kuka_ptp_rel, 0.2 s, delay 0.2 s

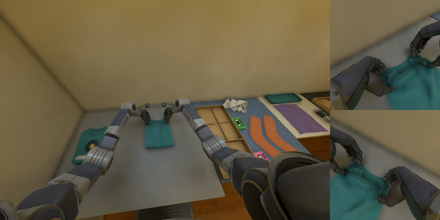R joints 10 42 -32 47 35 -61 12, 607 -88 46, -29 31 -91, 96 10 -27, 47, tips 15 16 124, 21 78 125, 4 78 125, -12 78 122, -27 80 109. L joints 3 44 -29 42 34 -59 13, 615 51 45, -29 -30 -91, -96 12 27, 47, tips 15 -15 125, 21 -78 125, 4 -78 125, -13 -79 122, -28 -80 109. Torso joints 683. Base. Camera 112 -11 740, 64 -9 -76, -14 -99 0

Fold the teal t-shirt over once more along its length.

R: PTP_REL {A1 0.09, A2 -0.30, A3 -0.06, A4 0.66, A5 -0.50, A6 0.92, A7 0.04}
R: GRIP(47.4)
L: PTP_REL {A1 0.02, A2 -0.14, A3 0.00, A4 0.33, A5 -0.26, A6 0.85, A7 -0.10}
L: GRIP(47.5)
